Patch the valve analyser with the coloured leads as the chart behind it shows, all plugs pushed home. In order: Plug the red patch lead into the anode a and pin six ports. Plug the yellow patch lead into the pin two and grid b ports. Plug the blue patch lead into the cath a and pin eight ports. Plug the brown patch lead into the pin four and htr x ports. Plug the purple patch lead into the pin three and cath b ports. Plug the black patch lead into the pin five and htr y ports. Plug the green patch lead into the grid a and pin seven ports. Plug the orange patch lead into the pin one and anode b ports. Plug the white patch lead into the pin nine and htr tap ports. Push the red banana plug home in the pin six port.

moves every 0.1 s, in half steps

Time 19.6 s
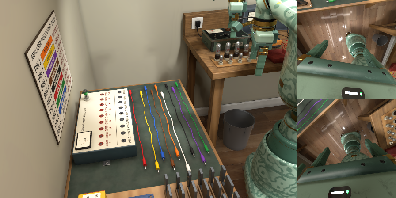C534 R587595509500600499521501598110e620546573 L588601438500600500521500598110e616566375

hold
hold
B502501502
B505501503
R500500500 L500500500 B508501505
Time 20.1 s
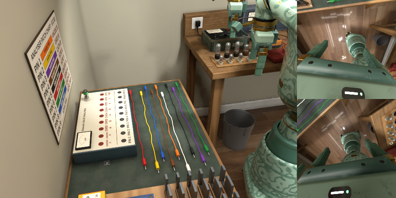C534 R586595508500600499520501598110e619546573 L587601438500600500520500598110e616566375

B510502506
B512503508
B514503510
B516504511
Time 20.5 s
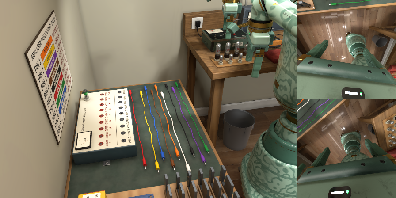C534 R580595505500600499517501598110e612546572 L583601435500600500518500598110e613566373

B518504512
B521505513
B523505515
B523505515
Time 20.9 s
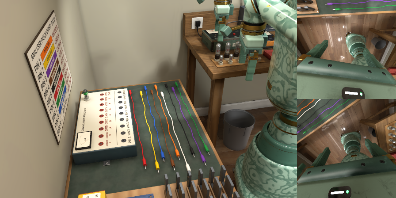C534 R570595501500600499513501599110e600546568 L576601431500600500514500599110e609566370

B524506516
B526506517
B528506519
B528506519
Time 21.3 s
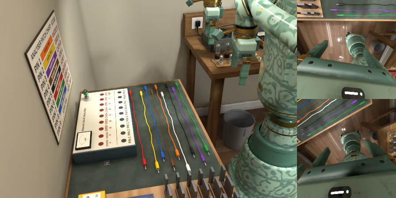C534 R558595494500600499508501600110e585546563 L568601425500600500508500600110e604566366

B529507519
B529507519
B529507520
B529507520
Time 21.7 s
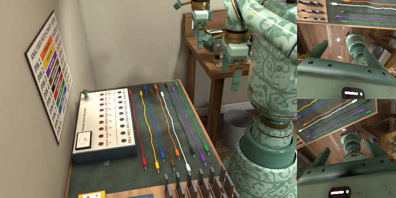C534 R546595486500600499502501600110e569546557 L560601417500600500503500600110e599566361

B530507519
B529507519
B529507519
B528506518
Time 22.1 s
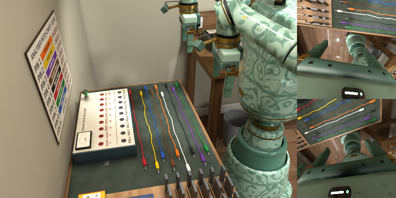C534 R533595478500600499497501600110e553546549 L551601410500600500497500600110e594566356

B527506517
B525506517
B524506516
B522505515
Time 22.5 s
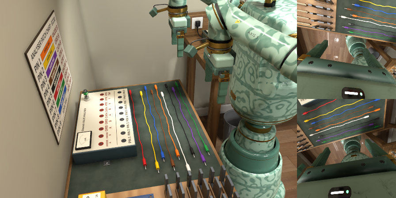C534 R523595470500600499492501600110e539546542 L544601402500600500492500600110e590566351

B520504514
B519504512
R502498501 B517504511
B515504510
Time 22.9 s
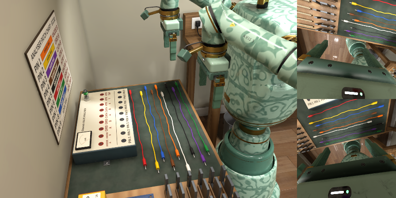C534 R516595464500600499488501599110e529546536 L540601397500600500489500599110e587566347

B513503509
B511502507
B508502505
B506501504
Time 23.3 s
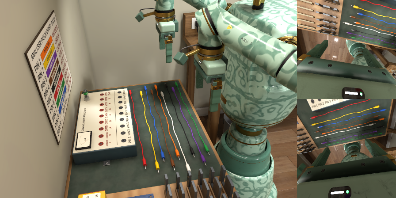C534 R512595460500600499487501599110e523546533 L537601394500600500487500599110e585566345

hold
hold
hold
hold
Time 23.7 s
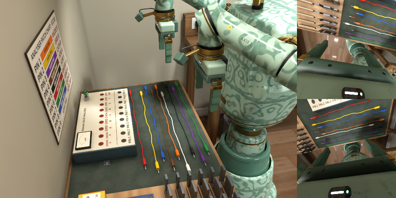C534 R512595460500600499486501599110e522546532 L537601394500600500486500599110e585566344

hold
E499500
E486508
E460521
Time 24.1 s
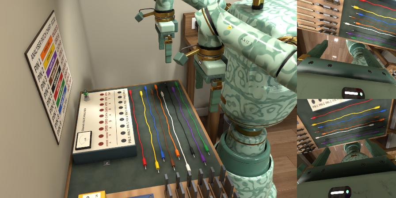C534 R512595460500600499486501599110e522546532 L537601394500600500486500599110e585566344

E432536
E418544
E426539
E452526
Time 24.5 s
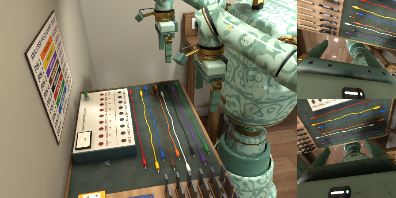C534 R512595460500600499486501599110e522546532 L537601394500600500486500599110e585566344

hold
hold
hold
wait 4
R502500498498500500500
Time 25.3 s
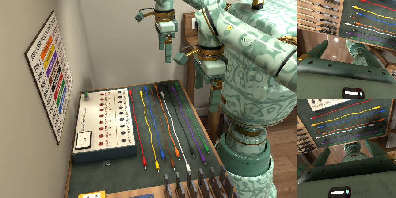C534 R512595460500600499486501599110e522546532 L537601394500600500486500599110e585566344

R507504495496502497500e500500502
R512508489493502493500e500500502
R516512484489504488500e499500504
R521516479486506486500e499502506
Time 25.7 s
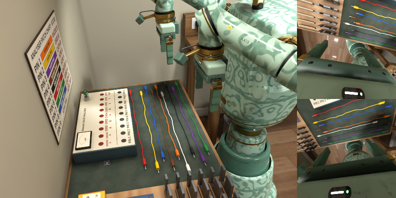C534 R514597458505600495488506599110e522546533 L537601394500600500486500599110e585566344

R526518473482510481500e499502508
R531518468477516477500e499502510
R532514460474522472500e498502512
R535510454472526468500e496504512
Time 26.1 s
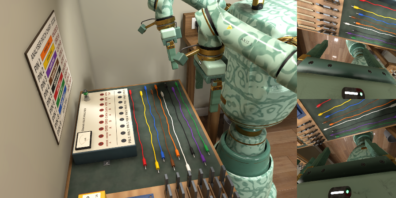C534 R520601451519596478501522598110e522546534 L537601394500600500486500599110e585566344

R533504448469534463500e496504514
R526498443467542459500e498504516
R516492442468552455500e498506518
R498484441468560453500e496508518
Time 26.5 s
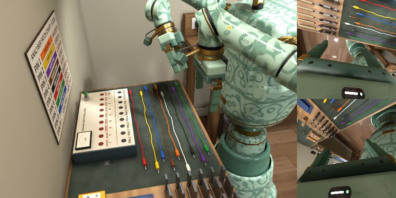C534 R526601439534580450538537585110e521547537 L537601394500600500486500599110e585566344

R477480444469568449500e497504520
R454482451471578448500e497506520
R431488462475584446500e497506520
R408498479479590445500e499504520
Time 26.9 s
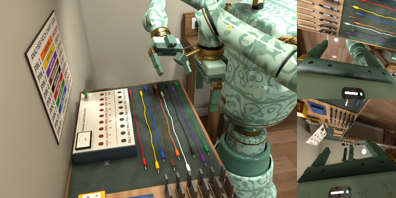C534 R517598428524554420587526543110e521548540 L537601394500600500486500599110e585566344

R389512501483594447500e499504520
R377530527489598450500
R372544553492598453500
R376558576496598455500e500504516
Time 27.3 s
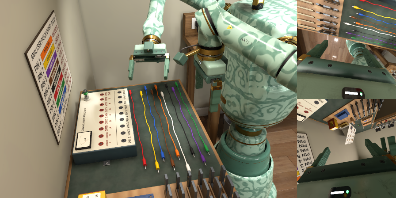C534 R492603432482545413596490475110e520549544 L537601394500600500486500599110e585566344

R390570596502596460500e500504516
R405576614507592465500e500504514
R428578623510584469500e501502510
R448574628512578471500e503498508
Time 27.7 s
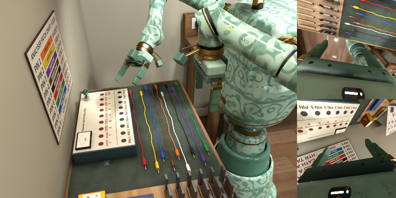C534 R471619455446557439556470423110e520550548 L537601394500600500486500599110e585566344

R467566625515570476500e501502508
R482558617517562482500e501502510
R491550606516552484500e501500506
R500538589514542488500e502498502
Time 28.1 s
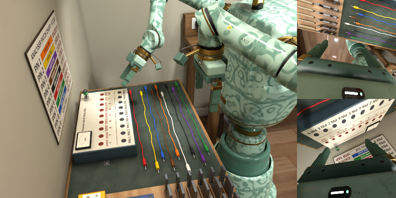C534 R466632479435571473511474404110e520551550 L537601394500600500486500599110e585566344

R505528569512532489500e500500498
R505520549509524493500
R504510529506514497500
R503504510
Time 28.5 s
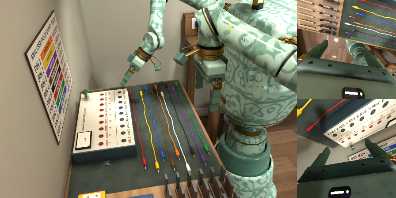C534 R467637490436576489492480402110e520551550 L537601394500600500486500599110e585566344

R502500502
hold
hold
hold
R500498502498510498460e495510503 L500500500496508497460e497486506
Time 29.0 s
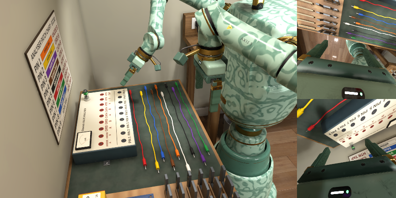C534 R467637491436576490492480402110e520551550 L537601394500600500486500599110e585566344

R501500506499520496460e492518503 L496504499493518495460
R501500510499528494460e490518499 L488510502485532490460e471472518
R502502514499530492473e491516495 L481516503480542485476e456470526
R502502516499534492500e491516493 L475520503478548483500
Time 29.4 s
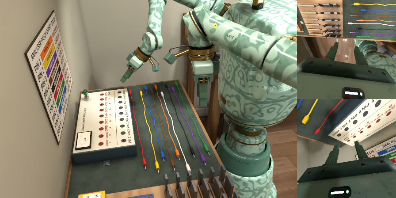C534 R467637493439579502470480407050e519554550 L534604394508599487513512598050e579560348

R501504520499534492500e491520495 L473526504478548483500e443482533
R501502520499536492500e491518495 L469528506478548483500e442480538
R503504523499536492500e491518495 L465530505480548483500e444484541
R503504523499534492500e493512493 L461534507480548485500e444490543
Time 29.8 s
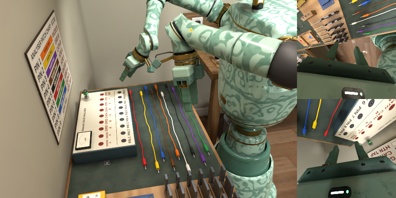C534 R467638497447583517446482418050e517558549 L527610395513594469548522585050e567557356

R503504525499534492500e495512495 L459536506478548485500e443494545
R502504527499536492500e494514497 L458538508478548485500e443502545
R504506529499536492500e495512495 L456540508478548485500
R504508529499534492500e497502490 L454542510480548485500
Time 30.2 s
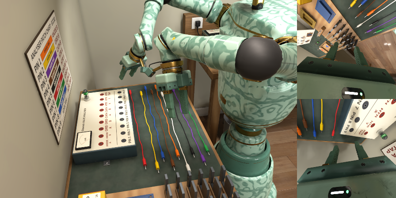C534 R468639503458586528426485435050e516561548 L517618397510586450577526559050e554557365

R504510527499534492500e497504490 L452544510480550483500e448526543
R502510527499536492500e494514497 L450546509480550485500e452530544
R504512529499536490500e493522505 L450548511480548485500
R504514529499534490500 L450552511480548485500
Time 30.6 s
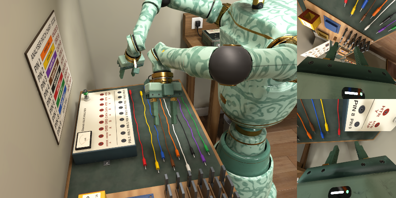C534 R468642509473589536411490456050e515563548 L507628399500577436595520524050e543565374

R504516529499534492500 L448554511478548485500
R504520527499534492500e494522499 L448558511478548485500e467556532
R503522525499536492500e492532503 L448562511480550485500e481530520
R503526521499536492500e492532499 L454566512480550485500e482576516
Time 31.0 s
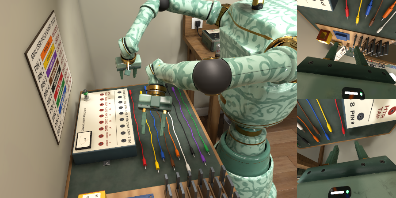C534 R468647515489591540402496481050e513568547 L495641400484567427599509486050e536575382

R504526517499534494500e492532497 L458564510480548485500e486588510
R505526511499524494500e492532499 L473554506485532490500e493566509
R503522506499516496500e494526499 L486534502492518497500e500534502
R501516504e496520499 L496518501498508500500
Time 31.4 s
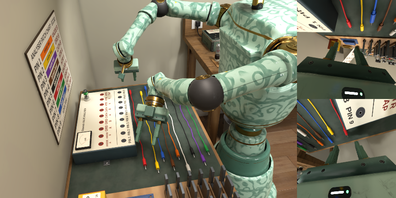C534 R469652517499592540400500497050e512574547 L490651402473561426594500466050e534589384

R502508500e498510500 L498510500
R502504500 L500506500
hold
hold
hold
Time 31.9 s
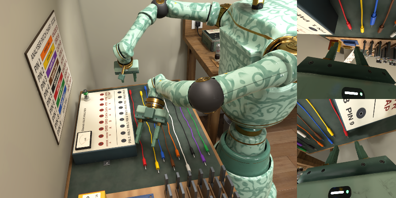C534 R469653517499592540400500497050e511576547 L490652402473561426594500465050e534591384

hold
hold
hold
L502498500
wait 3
R500528502500500500467 L494526497500502500482
R500554502500502500500 L487554494
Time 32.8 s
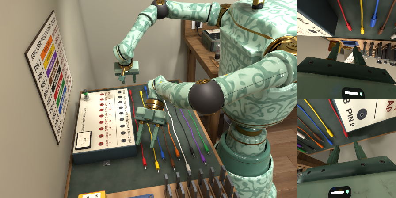C534 R469657517499592540400500498029e511577547 L489656401473562426594500465032e534592384

R500568502 L487568494
R500564500 L492566497
R502552502 L500554498
R501534506 L503536496
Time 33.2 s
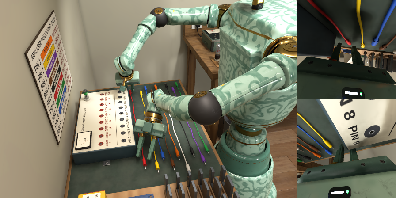C534 R469668517500591540400500498017e510586545 L487667401473561426594500465032e535603386

R501522504 L501524496
R502516502 L500516498
R500508500 L502508500
R500502500 L502502500
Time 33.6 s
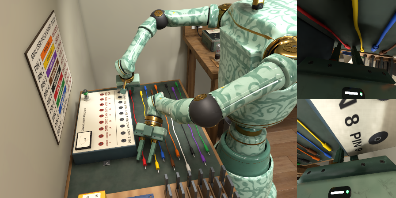C534 R469672518499592540400500498017e510588545 L487671400472561426594500465032e535605386

hold
hold
R500502500500500500483 L502502500502500500468
hold
hold
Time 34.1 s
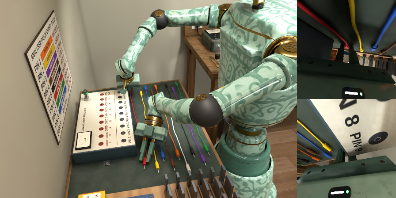C534 R469672518499592540400500498011e510589545 L488671400472562426594500465011e536605386

hold
hold
hold
hold
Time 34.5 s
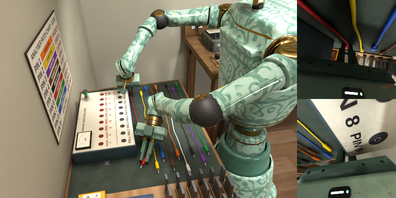C534 R469672518499592540400500498011e510589545 L488671400472562426594500465011e536605386

hold
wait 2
R501486496498502502500 L502486502504498501500
R499468492492504503500 L503470506510494503500
R500450486477508507500 L503452510523486507500
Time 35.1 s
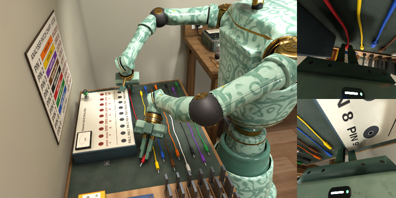C534 R468668516498593536400498500011e510586546 L488668401473565429594503467011e535603385

R503444478462514511500 L504444515539476509500
R502440472456516514500e520460573 L502438516547470513500
R500444470454516514500 L496440514547470513500
R497446465454516514500 L486442510547470513500
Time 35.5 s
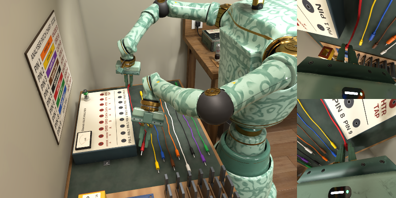C534 R468656511491599505401490513011e514579561 L487655404479583449598520491011e538595376

R495446463453516516500 L479444509549470513500
R496450459455516516500 L471448508547470513500
R494452455456514514500 L463452505547470513500
R491458450456514514500 L457460502547470513500
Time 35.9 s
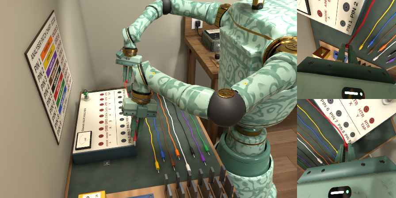C534 R467645502479595475405487528011e519579572 L481644406479595475594527521011e543591370

R489462446453516516500 L451464501548470515500
R492468440453516516500 L447470503548470515500
R492474438453516516500 L445474504546472514500
R491482436455516516500 L443482506546472514500
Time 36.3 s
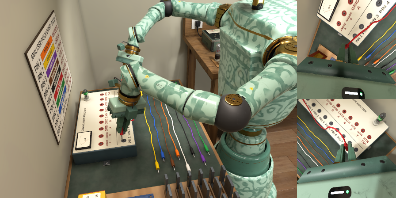C534 R465639489465579449411488544011e522583578 L469638407471596504584523550011e545593367

R491490432455514516500e500534502 L440490510548470515500
R491496430455514516500 L440496512548470515500
R493500430453514516500 L441502516546470514500
R495506431453514516500 L441510518546470514500
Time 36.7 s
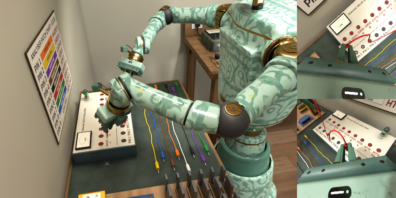C534 R463638475451554432417495555011e521593577 L456638409458586528568509573011e545599367

R497512435458514514500 L445518519543474512500
R496522457475510509500 L464528511525484508500
R499530480 L485532506510494503500
R501524494498500502500 L497524506
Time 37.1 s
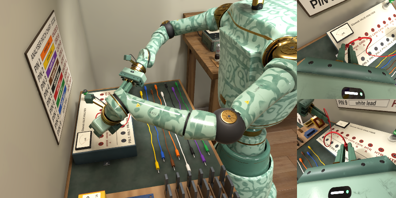C534 R462643467445541427420500560011e523611573 L449643411451579537560500580011e545605370

R502514498 L502514502
R502506500 L502508500
R502504500 L502504500
hold
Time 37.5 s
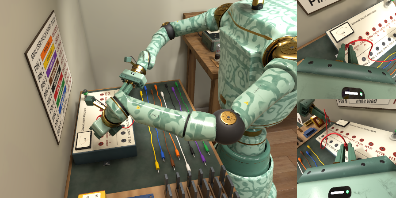C534 R462644467445540427420500560011e523613573 L449645411451579537560500580011e545607370

hold
hold
hold
hold
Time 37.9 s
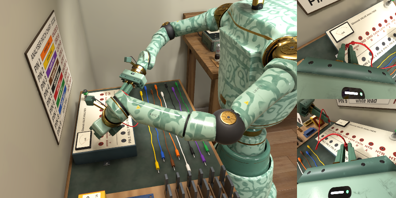C534 R462644467445541427420500560011e523613573 L449645412451579537560500580011e545607370

hold
R502498500
hold
hold
hold
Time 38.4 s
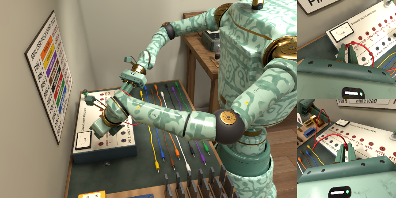C534 R462644467445541427420500560011e523613573 L449645412451579537560500580011e545607370

R498504502 L502504502
R495508503498500502500 L504510503
R497510504 L504516503
R500510502 L502516500
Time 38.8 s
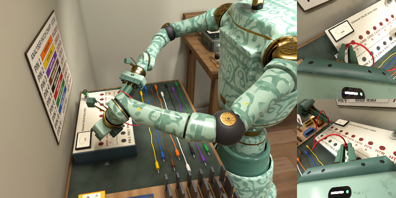C534 R462646468445540426420500560011e524614573 L450647412451579537560500580011e545608370

R502508500 L500514500
R502510500 L500512500
R500510500 L502510500
R500510500 L502510500
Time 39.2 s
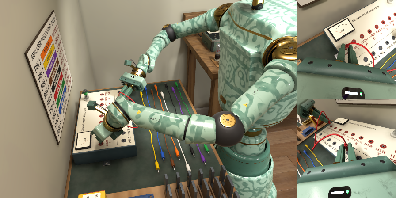C534 R461648468445540426420500560011e524616572 L450650412451579537560500580011e545609371

R502508500 L502510500
R502508500 L500508500
hold
L502502500
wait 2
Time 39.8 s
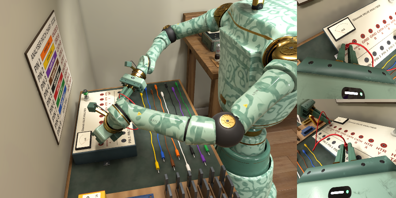C534 R462649468445539426420500560011e525617572 L450651412451579537560500580011e546610371

R502510500 L502510500
R502518500 L502520500
R502524500 L502528500
R502526500 L502532500
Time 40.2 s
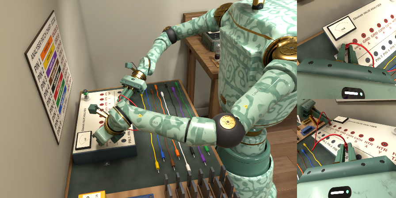C534 R462651468445538426420500560011e525619572 L450653412450578537560500580011e546611371

R500524498 L502530500
R500526498 L502534500499500496500
R500528498 L502536500
L502532500
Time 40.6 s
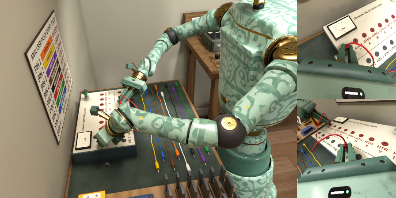C534 R462652468444537426420500560011e526620571 L450654412448577538560501580011e546612371

R500518500 L502516500
R500508500 L502504500
R500502500 L502498500
R502498500 L502496500
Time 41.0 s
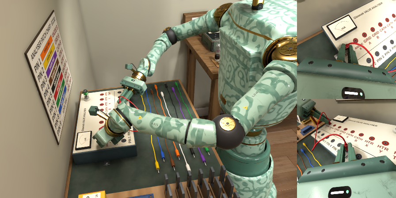C534 R461652468445539426420500560011e526619572 L450654412450578537560500580010e546612371

L502494500
R502496500
hold
hold
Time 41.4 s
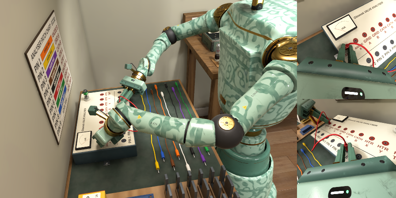C534 R461652468445540426420500560011e525619572 L449654412451579537560500580010e546612371

R502496500500500500510 L502494500500500500510
R502496500500500500507 L502494500500500500507
hold
hold
